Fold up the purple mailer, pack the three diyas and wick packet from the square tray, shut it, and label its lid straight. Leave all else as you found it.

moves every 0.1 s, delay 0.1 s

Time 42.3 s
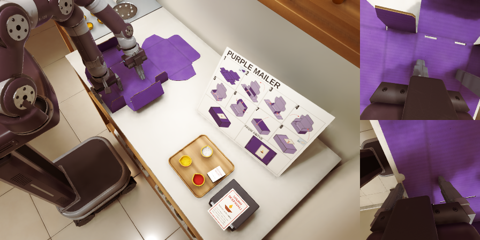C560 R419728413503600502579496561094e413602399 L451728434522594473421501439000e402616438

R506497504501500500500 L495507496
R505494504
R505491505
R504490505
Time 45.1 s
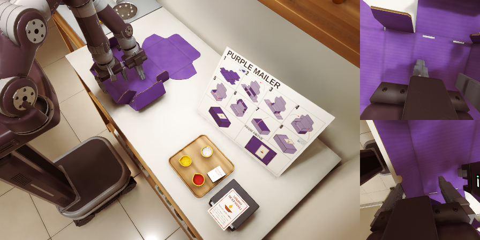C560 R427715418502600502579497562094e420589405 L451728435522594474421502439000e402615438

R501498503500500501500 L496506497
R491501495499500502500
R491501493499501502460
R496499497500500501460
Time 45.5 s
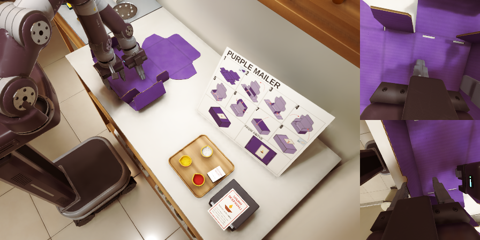C560 R425715417500600500579500562050e420589406 L451728435522594474421501439000e402615438

R500499501500500500466
hold
R500500499
hold
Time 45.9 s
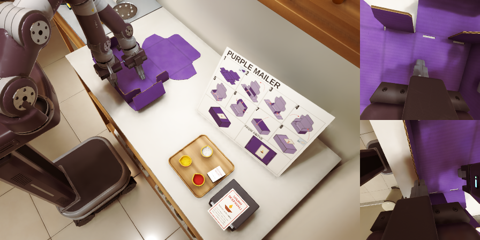C560 R425715417500600501578500562003e420589406 L451728434522594473421501439000e402615438

L497505498
L497501498
L497500498
L497500498
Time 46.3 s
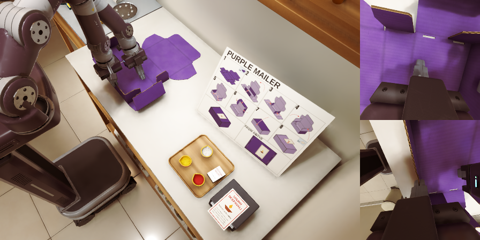C560 R425715417500600501578499562003e419589406 L451728434522594473421501439000e402615438

hold
hold
hold
hold
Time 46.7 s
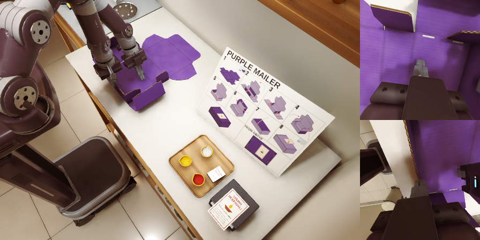C560 R425715417500600501578499562003e419589406 L451728434521594473421500439000e402615438

hold
hold
hold
R499504499 L497480501
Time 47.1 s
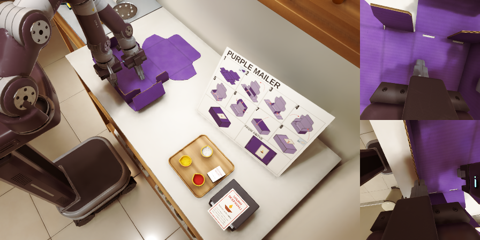C560 R425715417500600500578499562003e419589406 L450728434521594473421500439000e402615438

R499507499 L494462505501500500521
R499508499 L489458518505500502500
L481468531509500504531
L477474539511499505500
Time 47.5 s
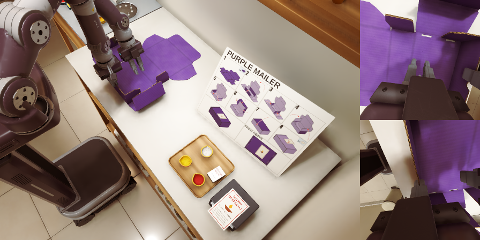C560 R425715417501600501578499562003e420589406 L447715439520595478421502439036e398600439

L477478542512499505520
L481483547513499506500
L487490550513499506517
L494497553513499506500
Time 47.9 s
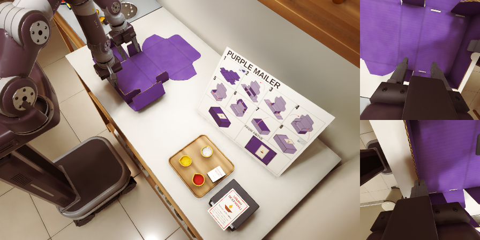C560 R425715417500600501579499562003e420589406 L438707457514599494422507438075e394592444

L499502551512499505500
L501502534
L501500514504500501500
hold
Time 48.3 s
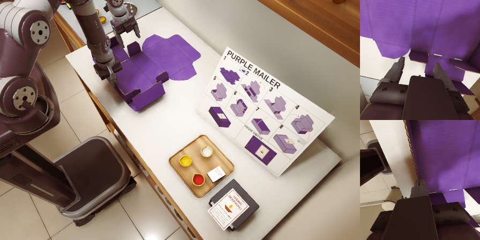C560 R425715417500600500579500562003e420589406 L438707473509599505422510439078e395596449

hold
hold
hold
hold
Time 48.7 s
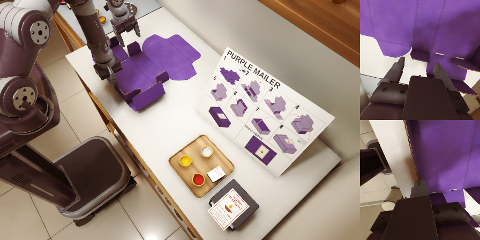C560 R425715417500600500579499562003e420589406 L438707473508599507421511439078e395595448

L501499500
hold
hold
hold
L502513500
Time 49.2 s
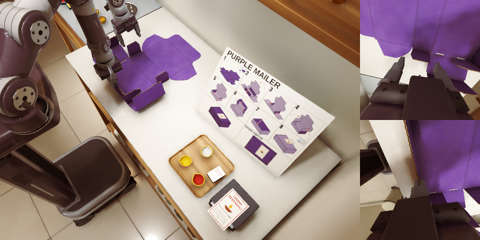C560 R425715417500600500579499562003e420589406 L438707474508599507421511439078e395596448

L504526500500499500500
L502526499
L499516498
L496507497
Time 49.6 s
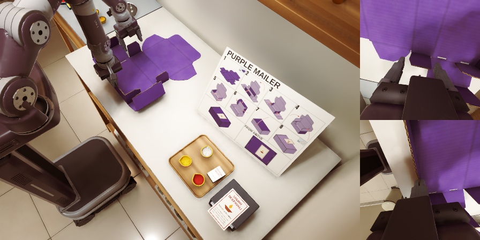C560 R425715417500600500579500562003e420589406 L439716473508599507422510438078e397603449

L493502495500500500500
L493498494
L492496494499500501500
L490494492498500502500
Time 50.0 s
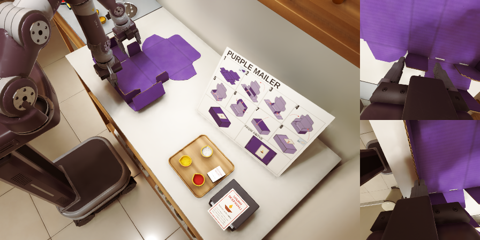C560 R425715417500600500579499562003e420589406 L437716472509599507422511438078e396601449

L488494491498500503500
L486494490498500503500
L485494489497500504497
L484495488496500505500
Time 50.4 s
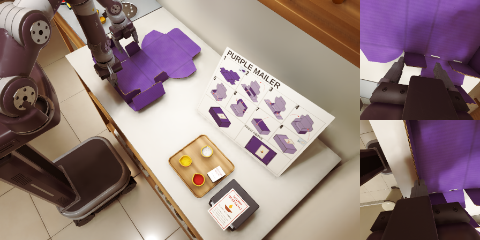C560 R425715417500600500579500562003e420589406 L434712469508600506422510438079e395596447

L483496487496500506493
L482498486496500506500
L482500487496500506491
L482502487
